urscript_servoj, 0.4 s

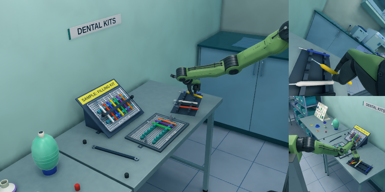R joints 30 41 42 -112 127, 336 -597 87, -15 -4 -99, -93 -33 15, 1, tips 15 35 124, 16 56 125, 6 45 62, -10 43 55. Torso joints 847. Base. Camera 1218 831 917, -32 -83 -45, -93 37 -4
servoj([0.5189, 0.7104, 0.7408, -1.9473, 2.2117])
rq_move(252)
set_thumb([0.015, 0.035, 0.124])
set_index([0.016, 0.056, 0.125])
set_middle([0.006, 0.045, 0.062])
set_ring([-0.010, 0.043, 0.055])
set_torso([0.847])
set_base([0.000, 0.000, 0.0000])

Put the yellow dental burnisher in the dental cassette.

servoj([0.5568, 0.6901, 0.7035, -1.9994, 2.2766])
rq_move(255)
set_thumb([0.016, 0.045, 0.120])
set_index([0.018, 0.045, 0.121])
set_ring([-0.010, 0.042, 0.056])
set_base([0.000, 0.000, 0.0001])
